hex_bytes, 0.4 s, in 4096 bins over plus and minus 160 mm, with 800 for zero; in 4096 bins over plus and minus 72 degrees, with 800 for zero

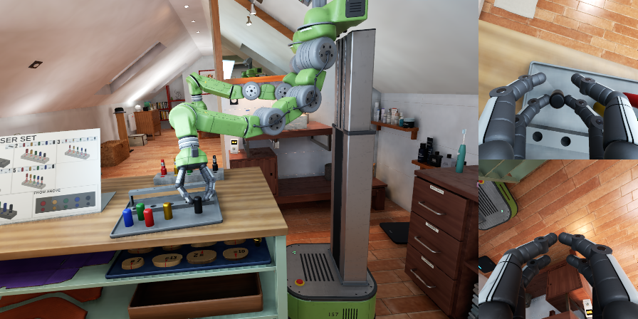R -231 194 1512, 2 99 11, -91 -3 42, 0, tips 18 -8 146, 18 8 147, -18 20 147, -18 -20 147. L -142 301 732, 12 91 -39, -95 -1 -32, 34, tips 18 25 147, 18 -25 147, -18 -18 148, -18 17 148. Base. Camera 369, -2 25 97, 100 7 0

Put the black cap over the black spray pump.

800800800800800800FFB8008008008008008008008008008008008006EE72A52B7B87E48B5BB4800800800800800800800800800800800800800800800
